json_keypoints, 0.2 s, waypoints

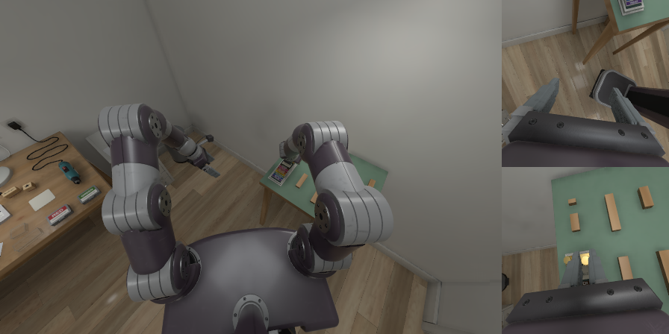R 503 -299 88, 42 -42 -81, -71 -71 0, 17. L 481 108 112, 2 -43 -90, -96 -26 10, 94. Base. Camera 13 -9 766, 56 -7 -83, -13 -99 0
{"right": {"points": [452.8, -248.7, 184.6, 515.6, -286.3, 87.8, 489.7, -312.1, 87.9]}, "left": {"points": [477.8, 160.0, 220.2, 425.8, 93.2, 117.8, 535.3, 122.8, 106.3]}, "base": [0.0, 0.0, 0.000]}

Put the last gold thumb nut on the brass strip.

{"right": {"points": [449.9, -243.2, 175.4, 506.7, -286.4, 78.3, 492.5, -300.5, 78.4]}, "left": {"points": [477.8, 159.7, 220.2, 425.9, 92.9, 117.7, 535.4, 122.5, 106.4]}}
